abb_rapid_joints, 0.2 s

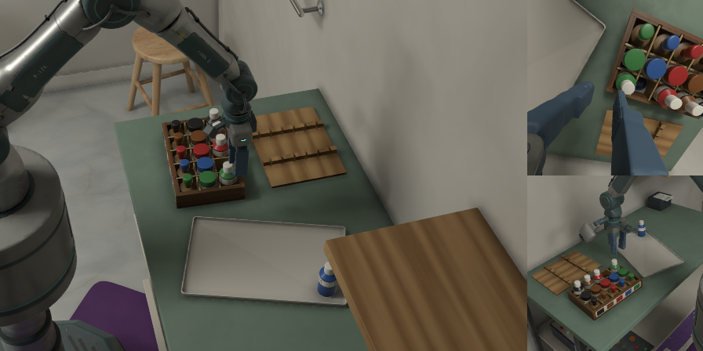R joints 15 42 101 2 37 3, 575 -142 134, 1 2 -100, 34 94 2, 34. Torso joints 277. Base. Camera -155 -1238 1432, 42 56 -72, 82 -57 4
MoveAbsJ [15.3,42.1,100.6,2.4,37.1,2.7], vmax, fine, tool0;
g_MoveTo 34.4;
Set_torso [277.0];
Set_base [0.0,0.0,0.0];

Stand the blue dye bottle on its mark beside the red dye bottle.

MoveAbsJ [20.3,44.0,96.5,1.9,39.5,-3.5], vmax, fine, tool0;
Set_base [0.0,-0.1,0.0];
